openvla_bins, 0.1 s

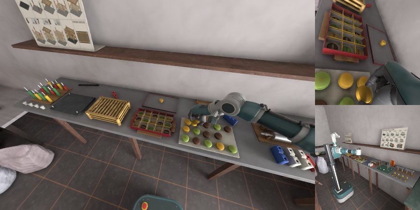R 206 94 582, 4 72 69, -69 -48 55, 16, tips 15 25 124, 15 69 125, 6 44 66, -10 42 58, -22 41 53. Base. Head 9 46. Camera 543, 0 -70 -72

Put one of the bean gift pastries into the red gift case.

111 122 132 127 127 126 4 128 128 128 128 128 128 128 128 128 128 128 128 128 128 128 128 128 128 128 128
